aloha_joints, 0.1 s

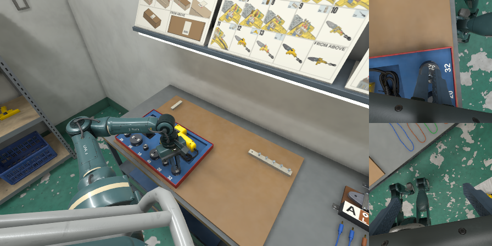R joints -16 135 41 95 -44 100 -148, 382 -292 1159, 0 0 -100, 0 -100 0, 110. L joints 95 99 -94 128 -79 85 -59, 294 362 886, 0 -22 -98, -100 -4 0, 9. Torso joints 308. Base. Camera 152 -43 1561, 30 64 -71, 89 -46 -4
[1.666, 1.725, -1.636, 2.239, -1.372, 1.489, -1.025, 0.08, -0.272, 2.364, 0.710, 1.663, -0.772, 1.744, -2.577, 1.00, 0.308, 0.000, 0.000, 0.000]

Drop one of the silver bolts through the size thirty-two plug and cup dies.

[1.655, 1.726, -1.645, 2.239, -1.382, 1.472, -1.029, 0.00, -0.272, 2.364, 0.710, 1.663, -0.772, 1.744, -2.577, 1.00, 0.308, 0.000, 0.000, 0.000]
